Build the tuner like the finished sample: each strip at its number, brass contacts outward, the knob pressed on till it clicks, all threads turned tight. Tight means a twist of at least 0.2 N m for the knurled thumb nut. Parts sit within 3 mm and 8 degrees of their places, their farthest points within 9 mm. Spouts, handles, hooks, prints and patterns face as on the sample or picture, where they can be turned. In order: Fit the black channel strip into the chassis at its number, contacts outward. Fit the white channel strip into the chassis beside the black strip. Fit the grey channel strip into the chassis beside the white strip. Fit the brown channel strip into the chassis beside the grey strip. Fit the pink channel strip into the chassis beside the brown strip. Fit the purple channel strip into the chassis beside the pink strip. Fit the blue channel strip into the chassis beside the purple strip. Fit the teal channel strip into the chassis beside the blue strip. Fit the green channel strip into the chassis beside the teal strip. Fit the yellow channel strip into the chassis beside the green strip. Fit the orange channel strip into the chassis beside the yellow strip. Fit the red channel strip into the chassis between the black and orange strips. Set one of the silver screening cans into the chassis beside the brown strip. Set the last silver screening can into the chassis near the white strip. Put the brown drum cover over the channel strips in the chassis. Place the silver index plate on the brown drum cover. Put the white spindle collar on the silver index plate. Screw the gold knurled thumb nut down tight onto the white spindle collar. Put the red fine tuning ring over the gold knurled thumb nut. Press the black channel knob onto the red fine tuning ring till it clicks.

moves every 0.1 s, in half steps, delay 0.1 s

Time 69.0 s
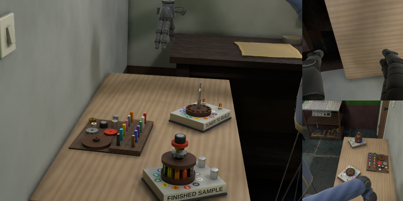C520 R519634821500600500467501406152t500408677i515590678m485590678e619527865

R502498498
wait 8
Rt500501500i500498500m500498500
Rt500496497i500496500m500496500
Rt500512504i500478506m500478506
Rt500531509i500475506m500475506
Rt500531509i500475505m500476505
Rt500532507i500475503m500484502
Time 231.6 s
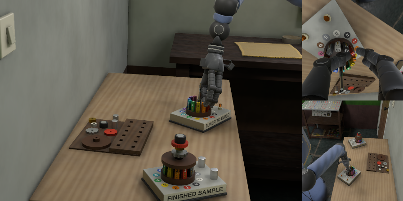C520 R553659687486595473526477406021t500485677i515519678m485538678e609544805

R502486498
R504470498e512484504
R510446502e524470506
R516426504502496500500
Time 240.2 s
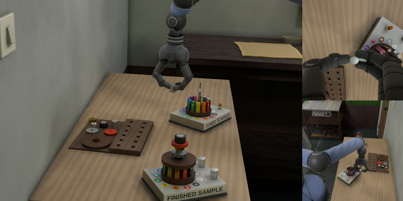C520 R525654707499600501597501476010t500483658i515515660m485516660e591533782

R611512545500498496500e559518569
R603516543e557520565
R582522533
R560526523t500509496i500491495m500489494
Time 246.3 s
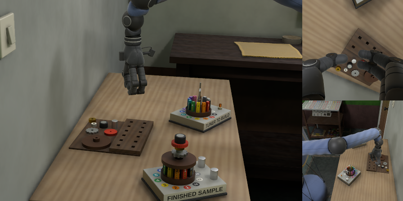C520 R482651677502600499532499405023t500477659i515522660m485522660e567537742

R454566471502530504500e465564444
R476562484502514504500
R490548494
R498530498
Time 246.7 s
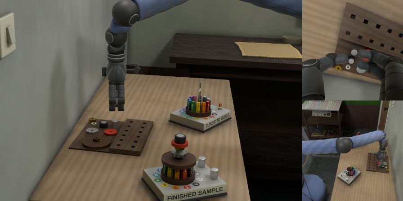C520 R470665671501600501510501400023t500477659i515522660m485522660e559549729

R502512500
hold
hold
hold
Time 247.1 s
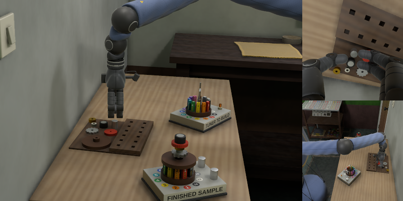C520 R469669671500600501509501400023t500477659i515522660m485522660e558552729

hold
R502504498
R502514498
R502522498
R500524498
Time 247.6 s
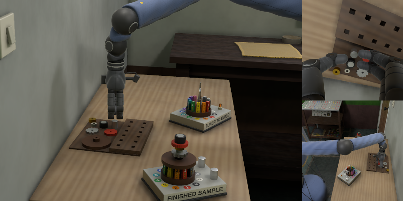C520 R469671671500600501510501400023t500477659i515522660m485522660e558553729

R502524498
R502520498
R502514500
R502508500
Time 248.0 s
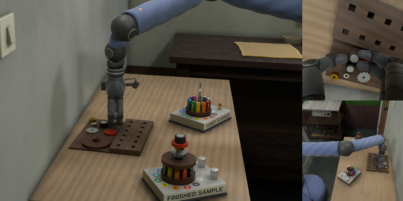C520 R469677671500600501510501400023t500477659i515522660m485522660e557556729

hold
R502498498
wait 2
Rt500506500i500495500m500495500
hold
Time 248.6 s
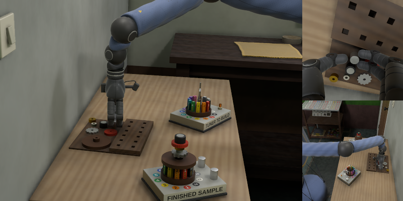C520 R469678671500600501510501400023t500477659i515522660m485522660e557557729

Ri500495500m500495500
Rt500503500i500495500m500495500
Rt500498500i500495500m500495500
Rt500501498i500498499m500498499
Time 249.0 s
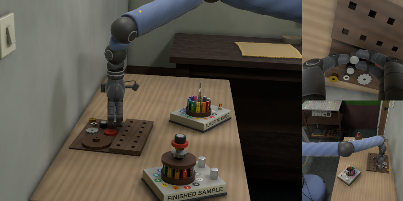C520 R469678671500600501510501400013t500482659i515517660m485517660e557557729

Rt500506495i500496497m500496497
Rt500512493i500493495m500493495
Rt500512493i500492495m500492495
Rt500512494i500490495m500490495
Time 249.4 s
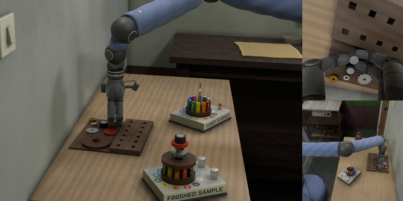C520 R469678671500600501510501400011t500483657i515516660m485516660e557557729

hold
Rt500511495
hold
R502490498
R502478498
R506458500
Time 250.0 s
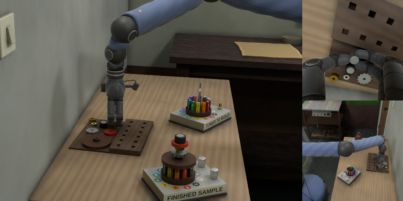C520 R469677671500600501510501400010t500483658i515516660m485516660e557557729

R514436502e510464506
R532420510e518450526
R556414517e527446548
R580416529e537448572
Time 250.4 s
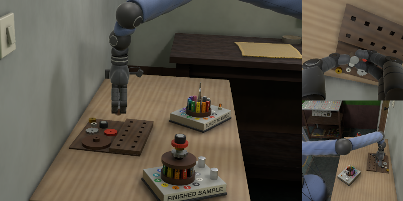C520 R474663672499600501509501400010t500483658i515516660m485516660e560548733

R596426535e543454583
R604434539e547458587
R608440539500498496500e551464585
R612446539e553472585
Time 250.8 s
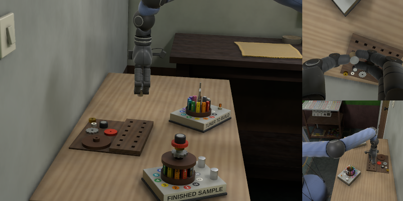C520 R495648680498600501510501400010t500483658i515516660m485516660e570536752

R615452541i500489494m500489494e555476583
R617456543e559478583
R617462541e561484581
R619468541500498496500e563490579
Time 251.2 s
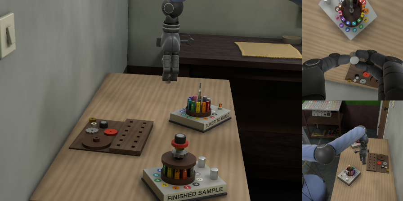C520 R519638689499600501510501401010t500483658i515516660m485516660e584529771

R619476543e563496577
R619488543e563504577
R621500543e563512575
R615520541500498498500e563504565
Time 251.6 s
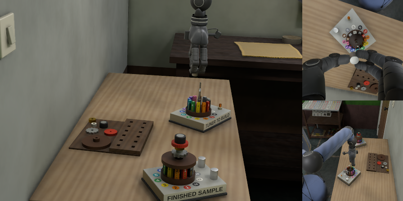C520 R542634697499600500511500401010t500483658i515516660m485516660e599527788

R598540535e561480543
R582562527e542486527
R564580521e516522526
R542586513e494546522
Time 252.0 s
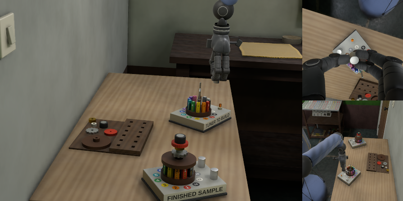C520 R565644705499600500512501401010t500483658i515516660m485516660e611525797

R522580508e482556516
R512560502e482556514
R506536500
R504518498
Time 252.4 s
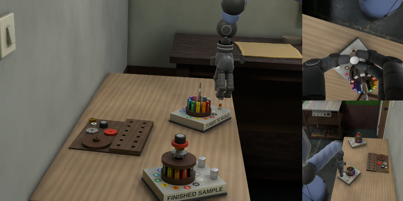C520 R569661707500600500512500401010t500483658i515516660m485516660e608535800

Rt500510496
R502498498
hold
hold
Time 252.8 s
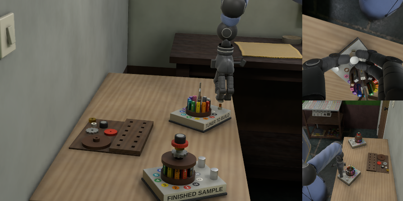C520 R569662707500600500512500401010t500483658i515516660m485516660e607537801

R502500498496500498500
R502502498494500498500
R502504498490500498500m500488493
R502506498490500498500
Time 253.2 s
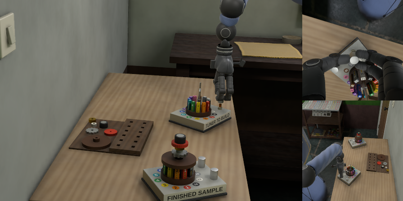C520 R569663707501600497512497401010t500483658i515516660m485516660e609539802

R502512498494500498500
R502514498
R500516498
R502518498
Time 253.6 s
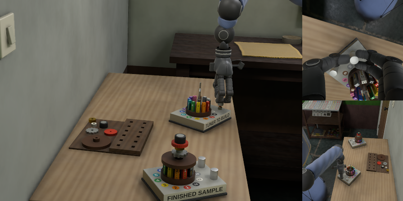C520 R569666707502600493512493401010t500483658i515516660m485516660e610543805

R502520498
R502518498
R502516498
R502514498
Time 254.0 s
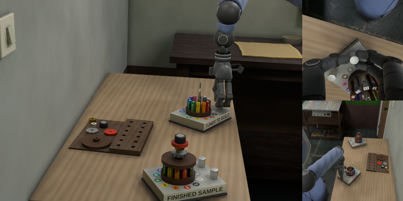C520 R569670707502600493512493401010t500483658i515516660m485516660e609545805

hold
Rt500512493i500490495m500489495
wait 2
Rt500506497i500495498m500494498
Rt500500501i500499500m500499500
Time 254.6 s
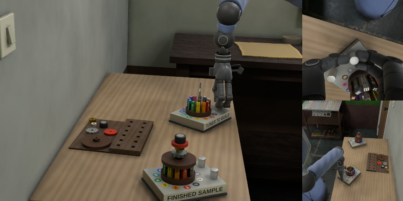C520 R569670707502600493512492401010t500483657i515516659m485516659e609546805

Rt500498500i500501500m500501500
Rt500497501i500503500m500503500
Rt500497500m500503500
hold
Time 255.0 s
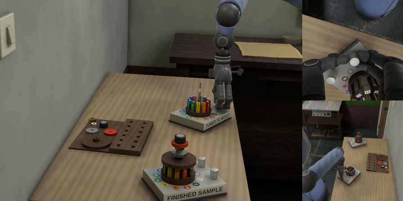C520 R569672707502600493512493401015t500481657i515518659m485518659e608547805

Ri500501500
Ri500502500m500501500
R502494498t500499501i500502501m500501500
R502488498m500501500
R502486498
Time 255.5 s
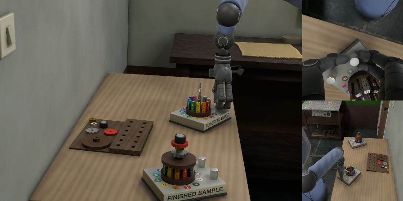C520 R570671707502600493512493401019t500479658i515520660m485520660e608546805

Re506496504
Rm500501500
hold
hold
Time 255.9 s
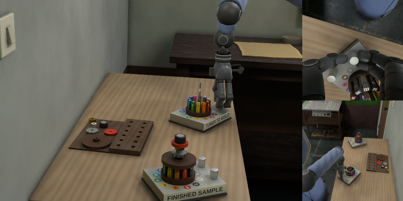C520 R570670707502600493512493401020t500478658i515520660m485520660e609545805

R500486498t500498500i500502500m500502500
R502470498
R502446498t500498500i500502500
R498426496e524464506
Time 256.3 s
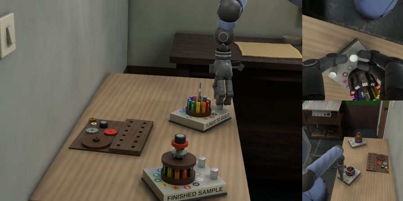C520 R569666707502600493512493401023t500477658i515522660m485522660e610544805

R488404488e522450496
R476394480e512446484
R460400470502502500500e496446470
R443418459502504500500e475450454
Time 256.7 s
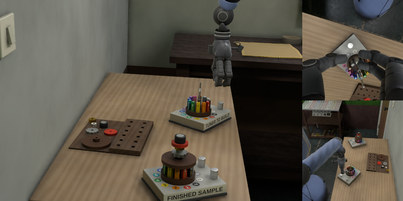C520 R565645704501600493512493401024t500476658i515523660m485522660e614533804

R425440447502506500500e455460439
R409456437502506500500e441468425
R403476433502504500500e431482417
R401492431502504502500e429490415
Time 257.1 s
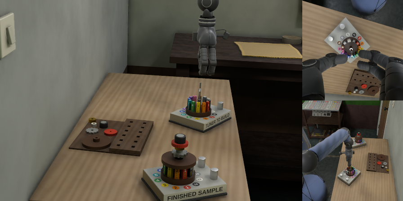C520 R547634693502600494508494400024t500476658i515523660m485522660e604523790

R399504431502506502500e427500411
R401514431502506502500e429508411
R401522431502506504500e431516409
R401526431502504504500e433520407
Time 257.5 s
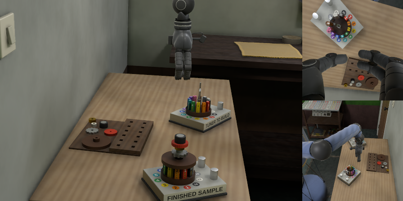C520 R528635680502600496504496400024t500476658i515523660m485522660e588521770

R403530433502504504500e437526405
R401534433502506504500e439532403
R401536433502506504500e441538399
R403538433502504504500e445542395
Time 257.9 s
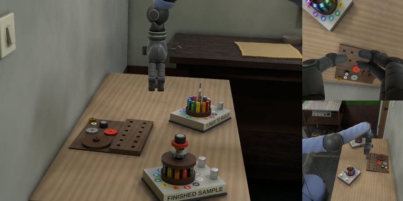C520 R502643664502600498500498400024t500476658i515523660m485522660e574526748

R403540433502504504500e449546391
R403542435502506504500e453550385
R405546435502506504500e459556380
R407548435502504504500
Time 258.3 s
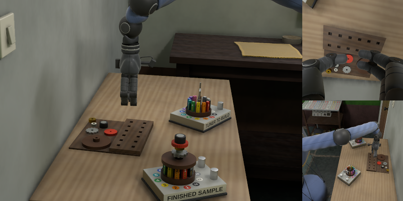C520 R481652650502600499496499400024t500476658i515523660m485522660e563534724

R409550439502504504500
R415552445
R435552457502502504500
R456548471
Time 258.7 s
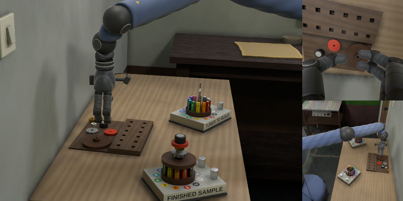C520 R462663637502600500494500400024t500476658i515523660m485522660e555549696

R476538484
R492524496
R500512502
hold
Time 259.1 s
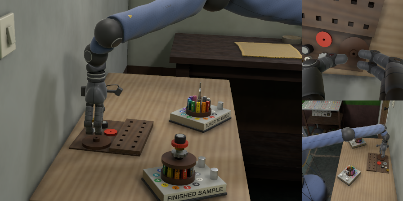C520 R457670634501600501493501400024t500476658i515523660m485522660e554558684

hold
R502498498
R502500498
R502508500
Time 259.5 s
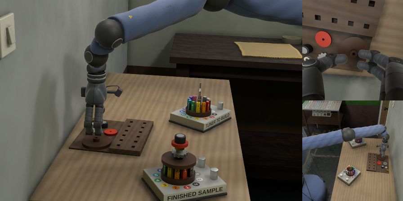C520 R456671634500600501493501400024t500476658i515523660m485522660e554559685

R504518500
R504524500
R502526498
R502520498
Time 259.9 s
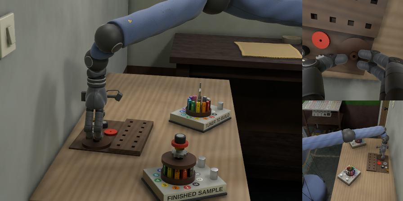C520 R457675634500600501493501400024t500476658i515523660m485522660e553561685

R502512498
hold
R504500500
hold
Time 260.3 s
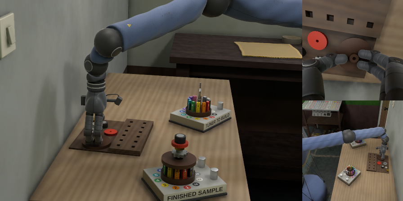C520 R456678634500600501493501400024t500476658i515523660m485522660e553564684

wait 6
Rt500506500i500495500m500495500
hold
Ri500495500
Rt500503500i500495500m500495500
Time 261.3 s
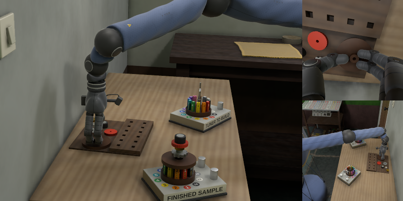C520 R456678634500600501493501400017t500480658i515520660m485519660e553563685

Rt500498500i500499500m500495500
Rm500500499
R504498500t500502498i500498498m500499499
Rt500506497i500495497m500498498
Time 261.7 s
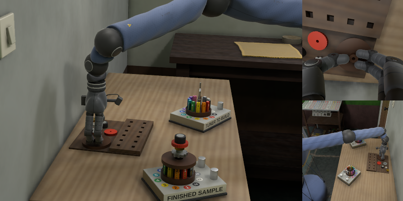C520 R456678634500600501493501400014t500480659i515517661m485516660e553563685

Rt500505498i500497498m500498499
Ri500496498
Rt500504498m500497498
Rt500505498i500495498m500496498
